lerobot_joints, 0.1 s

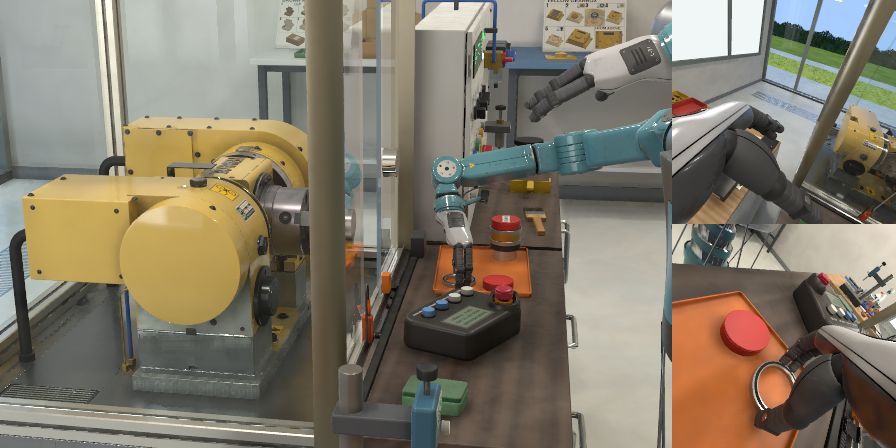R joints 65 59 -62 66 -67 84 83, 483 -391 18, 0 0 -100, -11 99 0, 66, tips 15 6 124, 21 87 125, 4 87 125. L joints 114 81 -37 117 97 -94 95, 401 333 519, 44 -67 -60, -82 -57 4, 96, tips 15 12 123, 21 -106 124, 4 -106 125. Torso joints 255. Base. Camera 628 1638 750, 5 -96 -29, -100 -5 -1
{"right_j1.pos": 65.2, "right_j2.pos": 58.9, "right_j3.pos": -61.9, "right_j4.pos": 66.2, "right_j5.pos": -67.4, "right_j6.pos": 84.2, "right_j7.pos": 82.9, "right_grip.pos": 68, "right_thumb_x.pos": 15.2, "right_thumb_y.pos": 6.4, "right_thumb_z.pos": 124.4, "right_index_x.pos": 21.1, "right_index_y.pos": 87.0, "right_index_z.pos": 125.5, "right_middle_x.pos": 3.6, "right_middle_y.pos": 87.2, "right_middle_z.pos": 125.1, "left_j1.pos": 113.6, "left_j2.pos": 80.6, "left_j3.pos": -36.8, "left_j4.pos": 116.8, "left_j5.pos": 96.9, "left_j6.pos": -94.1, "left_j7.pos": 94.8, "left_grip.pos": 100, "left_thumb_x.pos": 15.1, "left_thumb_y.pos": 11.9, "left_thumb_z.pos": 123.1, "left_index_x.pos": 21.2, "left_index_y.pos": -105.6, "left_index_z.pos": 124.3, "left_middle_x.pos": 4.1, "left_middle_y.pos": -106.2, "left_middle_z.pos": 125.3, "t1.pos": 255.4, "forward.pos": 0.0, "left.pos": 0.0, "turn_left.pos": 0.0}

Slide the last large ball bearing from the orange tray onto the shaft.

{"right_j1.pos": 65.4, "right_j2.pos": 58.8, "right_j3.pos": -61.9, "right_j4.pos": 66.3, "right_j5.pos": -67.5, "right_j6.pos": 84.2, "right_j7.pos": 83.2, "right_grip.pos": 52, "right_thumb_x.pos": 18.2, "right_thumb_y.pos": 49.4, "right_thumb_z.pos": 115.4, "right_index_x.pos": 20.1, "right_index_y.pos": 60.0, "right_index_z.pos": 122.5, "right_middle_x.pos": 4.6, "right_middle_y.pos": 74.2, "right_middle_z.pos": 123.1, "left_j1.pos": 113.6, "left_j2.pos": 80.6, "left_j3.pos": -36.8, "left_j4.pos": 116.8, "left_j5.pos": 96.9, "left_j6.pos": -94.1, "left_j7.pos": 94.8, "left_grip.pos": 100, "left_thumb_x.pos": 15.1, "left_thumb_y.pos": 11.9, "left_thumb_z.pos": 123.1, "left_index_x.pos": 21.2, "left_index_y.pos": -105.6, "left_index_z.pos": 124.3, "left_middle_x.pos": 4.1, "left_middle_y.pos": -106.1, "left_middle_z.pos": 125.3, "t1.pos": 255.3, "forward.pos": 0.0, "left.pos": -0.1, "turn_left.pos": 0.0}
